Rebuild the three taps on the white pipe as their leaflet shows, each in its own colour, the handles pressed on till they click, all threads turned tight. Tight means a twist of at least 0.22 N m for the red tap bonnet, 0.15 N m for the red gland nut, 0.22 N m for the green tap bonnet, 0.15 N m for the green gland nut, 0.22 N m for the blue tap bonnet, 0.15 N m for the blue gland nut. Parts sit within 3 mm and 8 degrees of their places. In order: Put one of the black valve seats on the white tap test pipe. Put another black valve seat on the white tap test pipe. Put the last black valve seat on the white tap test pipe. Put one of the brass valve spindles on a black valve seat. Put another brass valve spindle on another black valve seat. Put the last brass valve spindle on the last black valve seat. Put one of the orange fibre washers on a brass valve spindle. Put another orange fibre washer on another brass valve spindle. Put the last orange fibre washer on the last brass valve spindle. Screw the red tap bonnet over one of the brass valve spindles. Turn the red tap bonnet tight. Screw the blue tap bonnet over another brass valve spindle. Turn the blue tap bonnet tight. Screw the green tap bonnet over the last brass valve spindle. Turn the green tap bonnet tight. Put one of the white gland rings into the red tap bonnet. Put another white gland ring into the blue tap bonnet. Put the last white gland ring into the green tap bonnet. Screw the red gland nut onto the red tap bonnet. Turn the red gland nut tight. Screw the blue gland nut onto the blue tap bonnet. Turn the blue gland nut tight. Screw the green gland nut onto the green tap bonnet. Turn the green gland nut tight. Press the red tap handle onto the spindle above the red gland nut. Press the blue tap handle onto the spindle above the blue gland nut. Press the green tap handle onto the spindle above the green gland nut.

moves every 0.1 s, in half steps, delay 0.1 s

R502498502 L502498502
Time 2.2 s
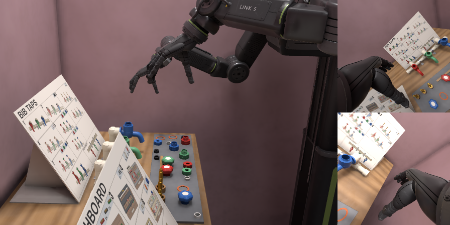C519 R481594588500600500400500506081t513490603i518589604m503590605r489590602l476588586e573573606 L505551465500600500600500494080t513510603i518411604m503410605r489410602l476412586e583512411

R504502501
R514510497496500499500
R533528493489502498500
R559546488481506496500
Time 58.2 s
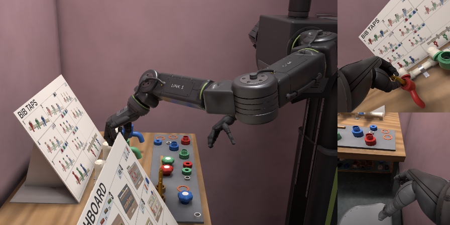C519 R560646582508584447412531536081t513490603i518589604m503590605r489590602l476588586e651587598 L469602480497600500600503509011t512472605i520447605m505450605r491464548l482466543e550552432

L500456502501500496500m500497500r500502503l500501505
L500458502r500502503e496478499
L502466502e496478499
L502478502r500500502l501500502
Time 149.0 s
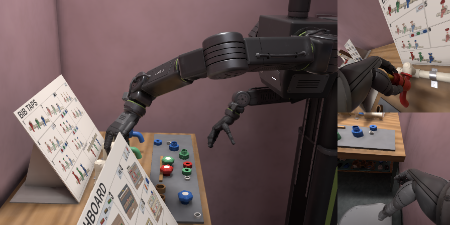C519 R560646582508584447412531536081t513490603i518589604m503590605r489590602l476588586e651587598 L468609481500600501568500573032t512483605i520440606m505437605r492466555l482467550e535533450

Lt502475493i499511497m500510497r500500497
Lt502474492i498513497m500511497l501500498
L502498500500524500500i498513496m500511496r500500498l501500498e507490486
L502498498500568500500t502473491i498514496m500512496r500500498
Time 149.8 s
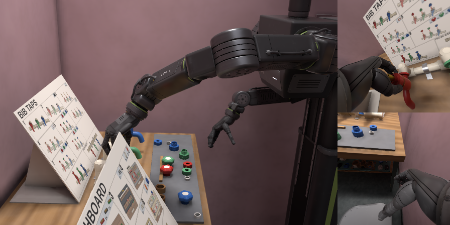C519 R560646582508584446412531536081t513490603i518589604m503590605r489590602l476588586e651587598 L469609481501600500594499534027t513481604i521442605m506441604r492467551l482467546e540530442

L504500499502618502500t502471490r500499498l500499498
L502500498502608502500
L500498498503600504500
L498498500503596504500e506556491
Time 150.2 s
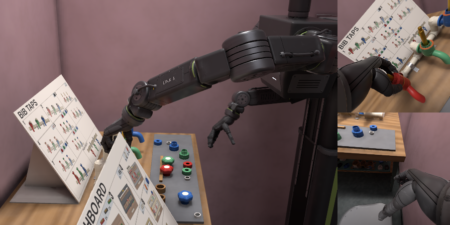C519 R560646582508584447412531536081t513490603i518589604m503590605r489590602l476588586e651587598 L469609481502600499594497465027t514480604i521442605m504440605r492466548l482466544e545531435

L498498498503604504500t501472490r500499499l500499499
L498498500502620502500
L500498500504636501500
L498500500504646501500
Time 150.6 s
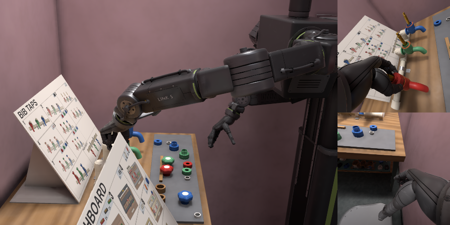C519 R560646582508584447412531536081t513490603i518589604m503590605r489590602l476588586e651587598 L469609481501600497560497420027t515481604i521442605m504441605r492465547l482465543e545541435

L500498502506626501500t498472490r499499499
L503498504506582501500
Lt497486496i498508498m501506498
L501500504t501500500i500499500m500501500r501501501
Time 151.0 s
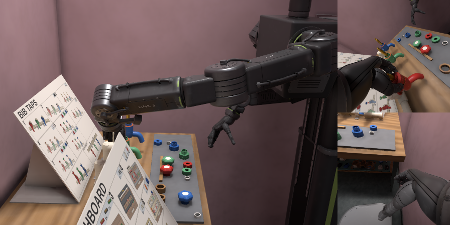C519 R560646582508584447412531536081t513490603i518589604m503590605r489590602l476588586e651587598 L469609480500600499495499400027t516480604i521441605m504441605r491464547l482465543e536549451

L500500502500478500500t501501500m500499500e507492474
L500500502498432500500t501501500i500498500m500498500
L502500502498388500500t500501500i500498500m500497500
L504498499500364500500t500501500i500498500m500497500e564450389
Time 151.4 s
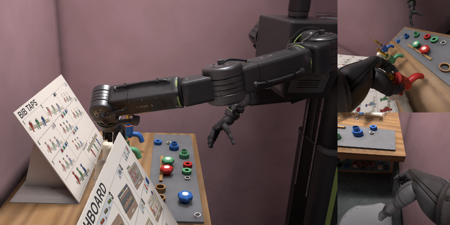C519 R560647582508584447412531536081t513490603i518589604m503590605r489590602l476588586e651587598 L468609481500600499501499400032t517483604i521439605m504440605r492465547l482465543e537548449

L505496503505364503500t500501500i500497500m500499500
L505494505505380505500i500498500
L505496507505396505500t499502500i500499500r500500501l500501501
L505498505504404501500i500501500e499430504
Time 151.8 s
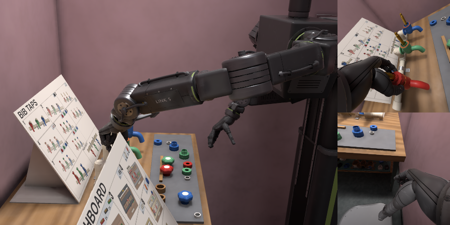C519 R560646582508584447412531536081t513490603i518589604m503590605r489590602l476588586e651587598 L468609480501600497568497427036t516485604i521436605m504437605r492465548l482465543e545539434

L505498505504404501500t498501500i499501500r499500502l500501503e497472505
L502498502502400502500t498500500i499501500e496512503
L498496500501388504500t498499500r499499504
L496494499501374504500m501500500r500500503l500500501
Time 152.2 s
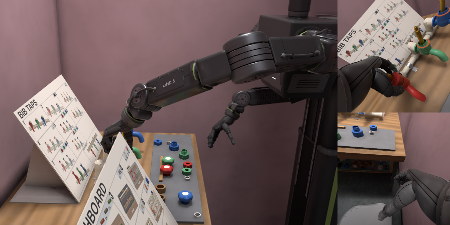C519 R560646582508584447412531536081t513490603i518589604m503590605r489590602l476588586e651587598 L469610481502600499596498472036t515486604i521436605m505437605r492465549l482466545e545532435

L498494498499360504500t499495500i500505500m501500500r500501505l501501505e460522555
L500496500498354502500t499495500e447514580
L500496502496372503500t499495500i500505500e446500586
L502496502496414503500t500499500i499501500l500500501
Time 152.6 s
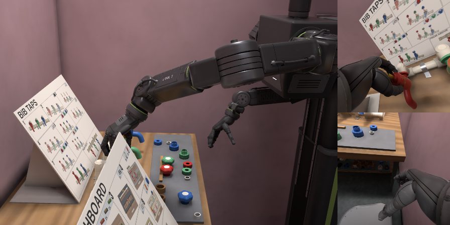C519 R560646582508584447412531536081t513490603i518589604m503590605r489590602l476588586e651587598 L469609480501600501590499544033t512484605i521440605m505437605r492466554l482467549e540536441

Lt503488498i499505499m500505499r500500499l500500499
Lt504477494i498510497m499510497r500500498l500500498
Lt506469489i498515495m499514495
L502498500500498498500m499511496r500500498l501500498
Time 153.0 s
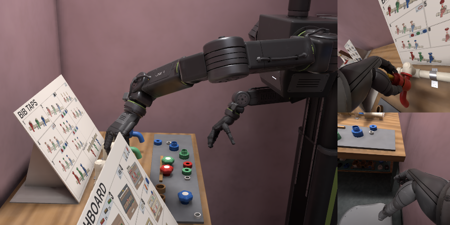C519 R560647582508584447412531536081t513490603i518589604m503590605r489590602l476588586e651586598 L469609481499600500568500573029t511482604i520440605m505439604r492466554l482467549e536535449

Lt505470489i498517495m500512496r500500498l501500498
Lr500500498
L502500500500504500500r500500498l500500498
L500500500500542500500r500500498l500500498e513490475
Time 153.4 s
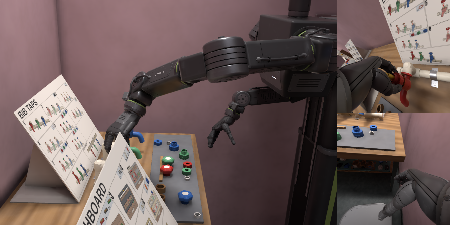C519 R560646582508584447412531536081t513490603i518589604m503590605r489590602l476588586e651586598 L469609481500600500568500574027t512481604i521441605m505441604r492466552l483467547e535536449

L500500500500588500500
L500500500500624500500r500500498l500500498e548482423
L500500500500640500500
L502500500502634500500e542480443
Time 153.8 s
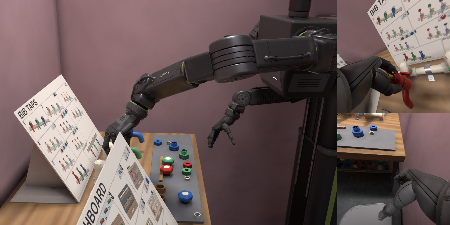C519 R560646582508584447412531536081t513490603i518589604m503590605r489590602l476588586e651587598 L469609481501600500585500553027t512481604i521442605m505441604r492467550l482467545e539534443

L502500500502624500500r500499499l500499499
L502500500502612502500
L500500500503604504500
L498500500501598504500
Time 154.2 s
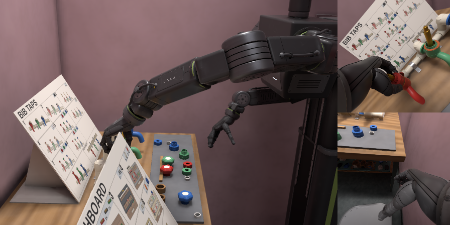C519 R560646582508584447412531536081t513490603i518589604m503590605r489590602l476588586e651587598 L469609481502600499597498474027t513481604i521441605m505441604r492466548l482466544e545531435

L498500500501598504500t503471489r500499499l500499499
L498500500502610502500
L500500502504628499500
L500500502504640499500
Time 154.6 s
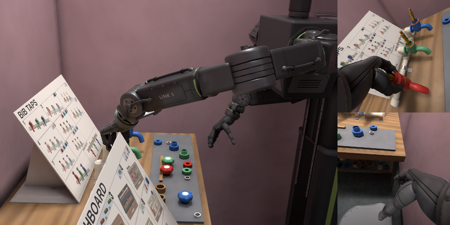C519 R560646582508584447412531536081t513490603i518589604m503590605r489590602l476588586e651587598 L469609481501600498568498427027t515481605i521441605m505441604r492465548l482465543e546540434

L500500502504642501500t499470489m500510497r499499499
L503500504506610501500
L503500504504566501500t498475491i497515496m500509497r500499500
L503500504t499489498i499506499m500504499
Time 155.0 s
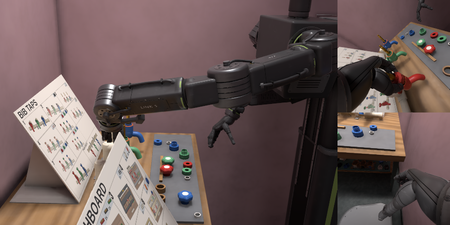C519 R560646582508584447412531536081t513490603i518589604m503590605r489590602l476588586e651587598 L468609480500600498508498400027t516480604i521440605m505441604r491464547l482465543e537549449

L503500504500506500500t501500500i500499500m500500499r501501500
L500502502500466500500t501501500m500499500r500501500e518490456
L500502502500422500500t501501500i500498500m500498500
L502500500500382500500t500501500i500498500m500497500
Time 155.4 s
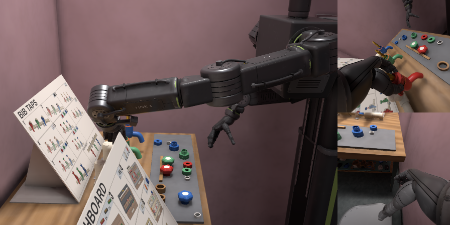C519 R560646582508584447412531536081t513490603i518589604m503590605r489590602l476588586e651587598 L468609481500600500493500400031t516483605i521439605m505440604r492465547l482465542e536550452

L506498499500362500500t500502500i500497500m500497500e564450391
L507494503502366502500t500502499i500497500m500499500e543420428
L507494505505384503500m500501500
L505496505505400505500t499501500i499501500m500501500r500501502l501502502
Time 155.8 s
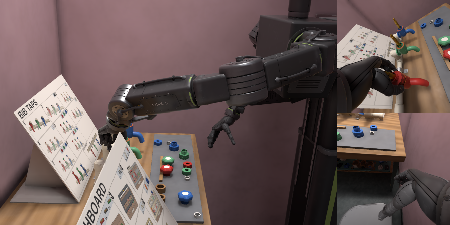C519 R560646582508584447412531536081t513490603i518589604m503590605r489590602l476588586e651587598 L468610480501600497550497414035t516485605i521436605m505438604r492465547l482465542e545542436

L507498503505406503500t498500500m500500501r500501505l500502504e499434504
L505498503504406501500m501499501l500501503e498482502
L503496504502402502500t498499500l500500502
L498494500501390504500r500500502l501500504
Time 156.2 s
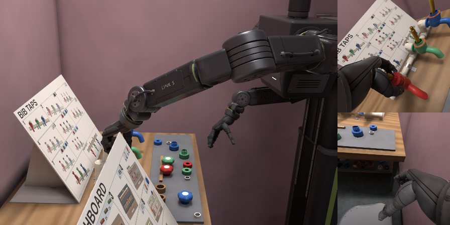C519 R560646582508584447412531536081t513490603i518589604m503590605r489590602l476588586e651587598 L469610481502600499592498461036t514486604i520437605m505438605r492466551l482467546e545531435

L496496499499374504500
L496496501499360504500t499495500i500505500r500500503e457522560
L500496502498352502500r500500503e446510586
L502496502498374502500t500498500i500505500l500500501e450496585
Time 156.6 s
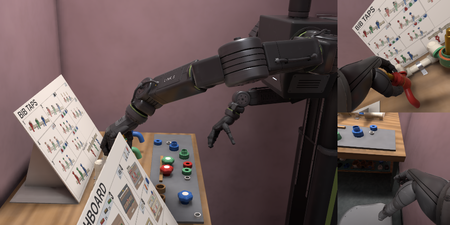C519 R560646582508584447412531536081t513490603i518589604m503590605r489590602l476588586e651587598 L469609480501600501597499526035t513485604i520438605m506437605r492466553l482467549e542535439

L502496502496418501500t501499500i499501500m500501500
Lt502488498i499506498m499506498r500500499l500500499
L504498499498486500500t503477494i498511497m499511497r500500497l500500498
Lt504470490i498515495m499514495
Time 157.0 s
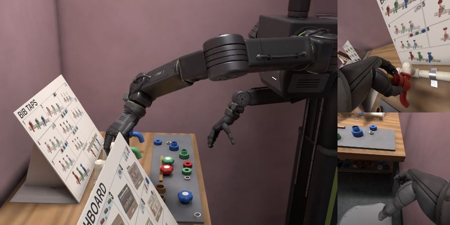C519 R560647582508584447412531536081t513490603i518589604m503590605r489590602l476588586e651587598 L468609481500600500569500573031t511484604i520440606m506438605r492466555l482467550e535534450

Li498515496l501500498
Lt504471490i498516495m500513495r500500498l501500498
L502500498500508500500m500514495r500500498
L502500498500546500500t503472490i497516495r500500498l500500498
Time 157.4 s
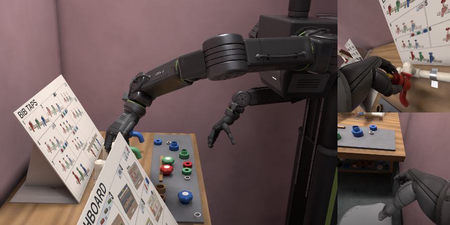C519 R560646582508584447412531536081t513490603i518589604m503590605r489590602l476588586e651587598 L469609481500600500568500574027t512481604i521441605m505440605r492466552l483467547e535534450

L500500498500590500500r500500498l500500498e533482442
L502500500500626500500
L502500500500640500500m500512496r500500498l500500498
L502500500500634502500e542484443
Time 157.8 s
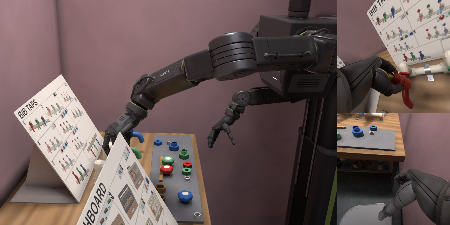C519 R560646582508584446412531536081t513490603i518589604m503590605r489590602l476588586e651587598 L469609481501600500586499552027t513481604i520442605m504441605r492466550l482467545e539532443

L502500500500620502500
L502500500500608502500t501472490r499499499l500499499
L500500500501598504500
L498500498503594504500
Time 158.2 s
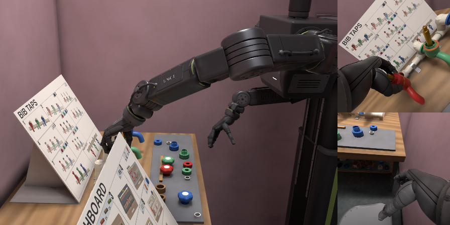C519 R560646582508584447412531536081t513490603i518589604m503590605r489590602l476588586e651587598 L469609481502600499597498474027t513481604i520441605m504441605r492466549l482467544e544530436

L498500498503592504500
L498500498502604502500t500472490r500499499l500499499
L498500498502622502500
L498500500504638501500
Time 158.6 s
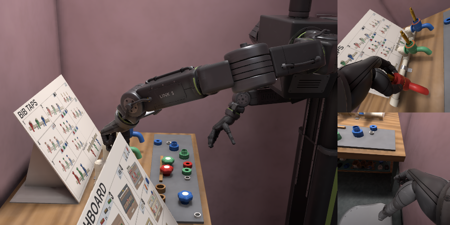C519 R561646582508584447412531536081t513490603i518589604m503590605r489590602l476588586e651587598 L469609481501600498570497429027t514481604i520441605m504441605r491465548l482466543e545539434

L498500500506644501500
L500500502508618500500
L501500504506574501500t498474491r500499500
Lt498487497i499508498m500506498
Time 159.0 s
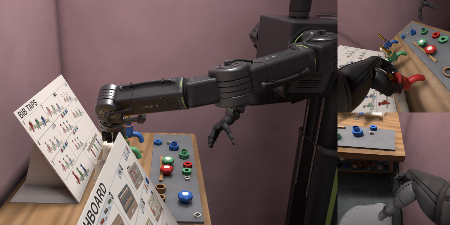C519 R561646582508584447412531536081t513490603i518589604m503590605r489590602l476588586e651587598 L469609481500600498503498400027t515480604i520441605m504441605r491465547l482465542e537549449

Lt499500500i500499500m501500500r500501500
L500502500500474500500t500501500m500499500r500501500e515490464
L500502500500430500500t500501500i500498500m500498500
L502500500500388500500t499501500i500498500m500498500
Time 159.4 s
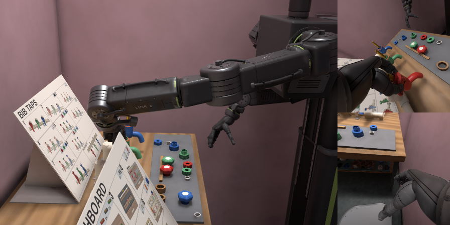C519 R560646582508584447412531536081t513490603i518589604m503590605r489590602l476588586e651587598 L468609481500600500491500400031t516483605i520439605m505440605r492465547l482465542e535550453

L504498499500364502500t499502500i500497500m500497500e563448387
L505494503503364504500m500499500
L505494505505378503500
L505496507507394503500t499501500i500501500m500499500r500500503l500502502
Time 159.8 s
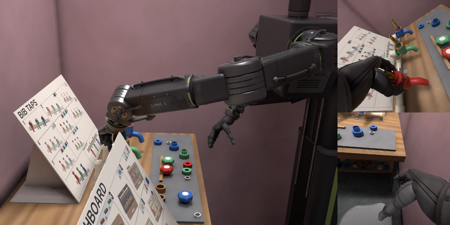C519 R560646582508584447412531536081t513490603i518589604m503590605r489590602l476588586e651586598 L468610480501600496555496417035t515485604i520436605m505437605r492465547l482465542e544542436

L507498505505402503500m500499500r500501503l500502504e498436502
L507498505504404501500t499500500e500480500
L503496504503398504500r500500502e503520495
L498494500501388504500t499499500r500500502l501500502
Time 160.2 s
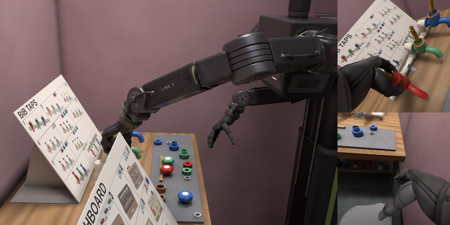C519 R560647582508584447412531536081t513490603i518589604m503590605r489590602l476588586e651587598 L469610481502600499592498461036t514486604i520437605m505437605r492466550l482467546e545532435

L496494499499372504500m501500500l501500503e470526534
L498494498499360504500t499495500i499505500r500501504l501500504
L500496502498352502500t499495500e442504587
Re498498500 L502496502498374502500t499500500i500505500r500500503e447490590
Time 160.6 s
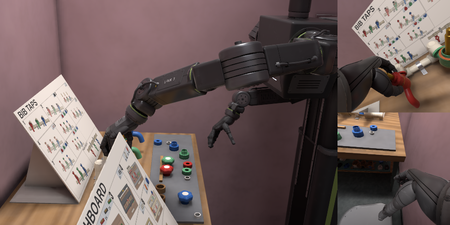C519 R560646582508584447412531536081t513490603i518589604m503590605r489590602l476588586e651587598 L469610480501600501597498526035t513484605i520438605m505436605r492466553l482467549e542536438

L502496502496418503500t501495499i500502499m500502499
Lt503483496i499508498m499508498r500499499l500500498
Lt504473492i498512496m499512496r500500497
Lt504479495i498511498m500508498
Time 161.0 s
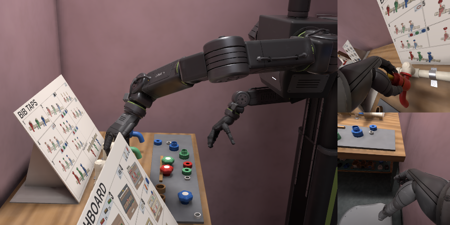C519 R560647582508584447412531536081t513490603i518589604m503590605r489590602l476588586e651587598 L469610481500600500569500573030t511482604i520440605m505438605r492466555l482467550e536535449

Lm500508498r500500498l501500498
L502498500500506498500t503475492i498514496m500510497r500500498
L500498500500546498500t503472490i498515495m500511496r500500498l501500498
L500498500500592500500t503471489i498516495m500512496r500500498l500500498e535484440
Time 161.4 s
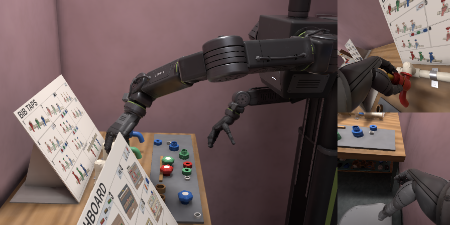C519 R560646582508584447412531536081t513490603i518589604m503590605r489590602l476588586e651587598 L469609481500600500568500573028t513481604i520441606m505440605r492466552l483467547e535535450

L502498498500626500500r500500498l500500498
L502498500502640500500i498514496r500500498l500500498e549480427
L502498500502634500500
L502498500502622502500t501471490r500499498l500499498
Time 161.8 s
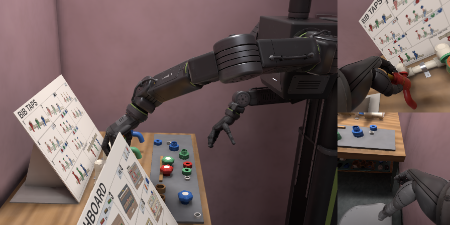C519 R560646582508584447412531536081t513490603i518589604m503590605r489590602l476588586e651587598 L469610481501600499597499524028t514481604i520442605m505441604r492466550l482467545e541533440

L502498500502610502500
L500496500501602504500
L498496500501596504500
L498496500503596504500i498515495r499499499l500499500
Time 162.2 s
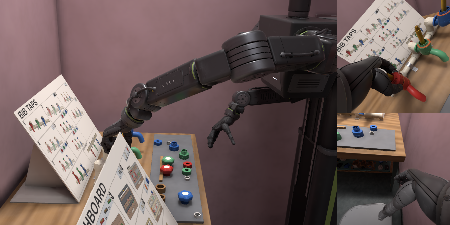C519 R560647582508584447412531536081t513490603i518589604m503590605r489590602l476588586e651587598 L469610481502600499592498460028t514481604i520441605m505440604r492465548l482466543e545531435

L498498500502610502500
L498498500504628501500t499471489m500511496
L498498502504640501500
L498498502506642501500
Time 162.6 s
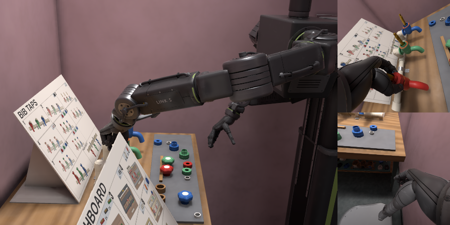C519 R560646582508584447412531536081t513490603i518589604m503590605r489590602l476588586e651587598 L469610481501600497554497416028t516481604i520441605m505441604r491465547l482465543e544543436

L501496504506608501500
L501496504506564499500t498476492i498514496m500509497r500499500
L501498504t498490498i499506499m500504499
L501498504500506500500t500501500i500499500m500499500r500501500
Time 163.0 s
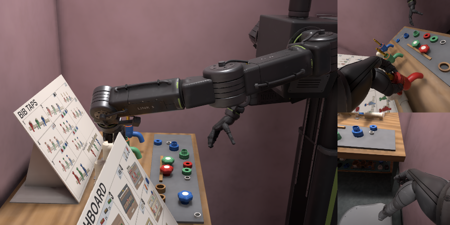C519 R560646582508584447412531536081t513490603i518589604m503590605r489590602l476588586e651587598 L469610480500600500493500400028t516481604i521440605m505440604r491464547l482465543e536550452

L500498502498466500500t500501500r500501500e517488454
L500498502498422500500t500501500i500498500m500498500
L502498500500382500500t499501500i500498500m500498500
L504498501502362502500t499502500i500498500m500498500e562448392
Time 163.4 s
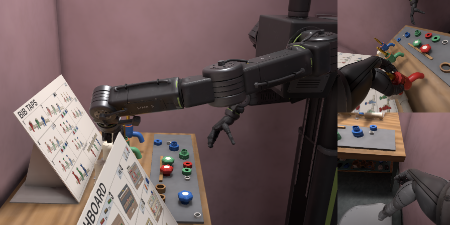C519 R560647582508584447412531536081t513490603i518589604m503590605r489590602l476588586e651587598 L468610481500600498505498400032t516484605i521438605m505439605r491465547l482465543e537549448

L507496503505368503500i500498500m500499500
Re498502500 L507496507505384505500m500501500e520406467
L507496505505398503500t499501500i499501500m500501500r500500501l500501503e500406498
L507498503504406501500m500500501e494428509
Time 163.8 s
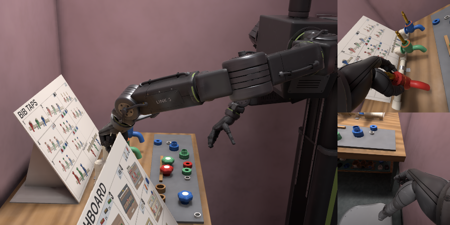C519 R560646582508584447412531536081t513490603i518589604m503590605r489590602l476588586e651587598 L468610480501600497570498429036t515485605i521436605m505437605r491465547l482465543e545539434

L505498503504406501500t499500500m500499500r500500501l500501503e497476505
L503496504502402502500t499499500r500500502l501501502
L498494500501390504500t499499500r500501505l501501502
L498496498499374504500t499499500l501501502
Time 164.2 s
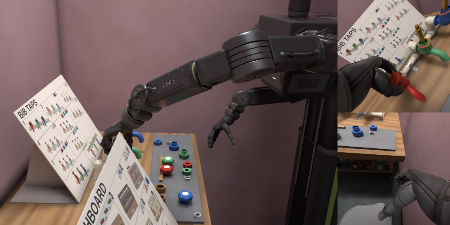C519 R560646582508584447412531536081t513490603i518589604m503590605r489590602l476588586e651587598 L469610481502600500597498474036t514486605i520437605m505437605r491465549l482466546e545531435

L498496500499360504500t499495500i500505500m500499500r500501505l500500503e460520557
L500498502498352502500t499495500e447510584
L500496502498374502500t499498500i500505500e448500588
L502496502496418501500t501495499i499502499m500502500
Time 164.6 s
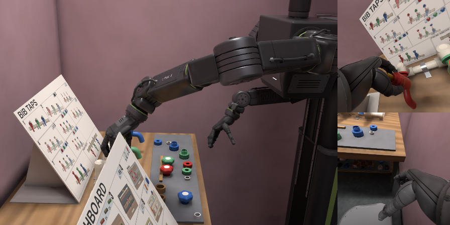C519 R560646582508584447412531536081t513490603i518589604m503590605r489590602l476588586e651587598 L469610480501600501589499546033t512484605i520440605m505436605r492466555l482467550e539534442

Lt503483496i499507498m500507499r500499498l501500498
Lt505472491i498512496m500512496r500500497
Lt505470490i498515496m500512496
Li498516495m500512496r500500498l500500498
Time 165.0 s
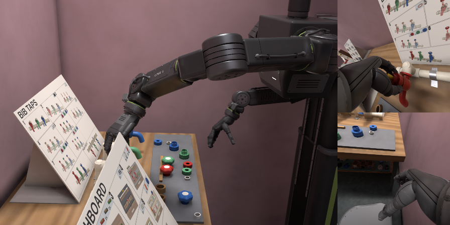C519 R560647582508584447412531536081t513490603i518589604m503590605r489590602l476588586e651587598 L469610481500600500568500574029t512481604i520441605m505439604r492466554l482467549e535534450

L502496500500508500500r500500498
L500498498500546500500i498516496r500500498l500500498
L500498498500592500500t503478493i498512497m500507498r500500498l501499498e531484443
L500498500500626500500m500507498r500500498
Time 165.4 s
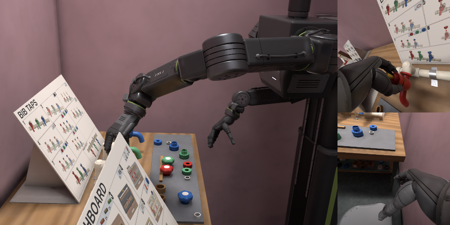C519 R560646582508584447412531536081t513490603i518589604m503590605r489590602l476588586e651587598 L469610481501600500572500569028t513481604i520441605m505440604r492466551l482467547e536534449

L502498500500640502500t502474492i498512497m500508498r500500498l500499498e549478427
L502498500502632502500t502471490i498514496m500509497r500499498
L502498502502620502500t502470489i498515496m500510497l500500498
L500498500502608502500l500499499
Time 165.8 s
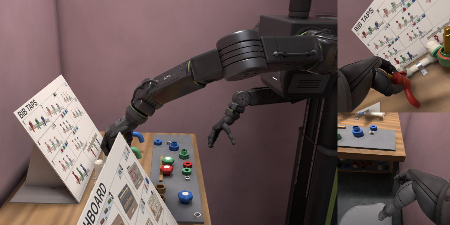C519 R560646582508584447412531536081t513490603i518589604m503590605r489590602l476588586e651587598 L469610481501600499600499505028t514481604i520441605m505441604r492466549l482466544e542531438

L498496500502600502500i498516495r500499499l500499499
L498496500503594504500
L498496500503592504500
L498498500502604502500
